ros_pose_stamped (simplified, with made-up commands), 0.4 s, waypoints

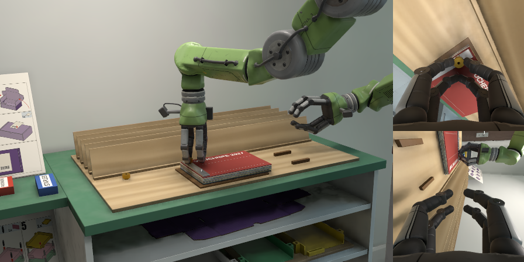R 445 -37 931, 26 94 -21, 1 22 98, 19, tips 18 -17 147, 18 17 147, -18 17 147, -18 -18 147. L 423 304 874, -1 0 -100, 82 -58 -1, 14, tips 20 15 146, 18 -15 146, -18 -5 146, -18 6 146. Base. Camera -649 799 1257, 88 -41 -25, -43 -90 -3
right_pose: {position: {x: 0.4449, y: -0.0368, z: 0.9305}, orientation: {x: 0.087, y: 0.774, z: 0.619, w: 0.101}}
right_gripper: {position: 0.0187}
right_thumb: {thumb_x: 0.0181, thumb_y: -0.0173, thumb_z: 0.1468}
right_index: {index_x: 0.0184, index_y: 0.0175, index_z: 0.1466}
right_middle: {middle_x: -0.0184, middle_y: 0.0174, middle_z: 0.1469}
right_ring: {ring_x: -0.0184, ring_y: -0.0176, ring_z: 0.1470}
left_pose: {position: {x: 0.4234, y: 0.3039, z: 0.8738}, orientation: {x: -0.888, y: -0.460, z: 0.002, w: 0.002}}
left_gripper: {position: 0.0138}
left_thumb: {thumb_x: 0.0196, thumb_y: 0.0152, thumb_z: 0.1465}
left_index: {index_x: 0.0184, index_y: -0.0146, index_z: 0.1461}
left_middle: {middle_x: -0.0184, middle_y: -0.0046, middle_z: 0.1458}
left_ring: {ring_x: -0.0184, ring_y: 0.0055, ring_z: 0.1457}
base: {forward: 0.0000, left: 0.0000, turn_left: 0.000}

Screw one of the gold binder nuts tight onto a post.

right_pose: {position: {x: 0.4448, y: -0.0371, z: 0.9306}, orientation: {x: 0.086, y: 0.773, z: 0.620, w: 0.101}}
right_gripper: {position: 0.0190}
right_thumb: {thumb_x: 0.0181, thumb_y: -0.0171, thumb_z: 0.1463}
right_index: {index_x: 0.0184, index_y: 0.0177, index_z: 0.1466}
right_middle: {middle_x: -0.0184, middle_y: 0.0173, middle_z: 0.1469}
right_ring: {ring_x: -0.0184, ring_y: -0.0173, ring_z: 0.1469}
left_pose: {position: {x: 0.4187, y: 0.3084, z: 0.8740}, orientation: {x: -0.955, y: -0.298, z: 0.002, w: 0.003}}
left_gripper: {position: 0.0000}
left_thumb: {thumb_x: 0.0182, thumb_y: 0.0019, thumb_z: 0.1408}
left_index: {index_x: 0.0189, index_y: 0.0040, index_z: 0.1382}
left_middle: {middle_x: -0.0184, middle_y: 0.0128, middle_z: 0.1369}
left_ring: {ring_x: -0.0184, ring_y: -0.0109, ring_z: 0.1367}
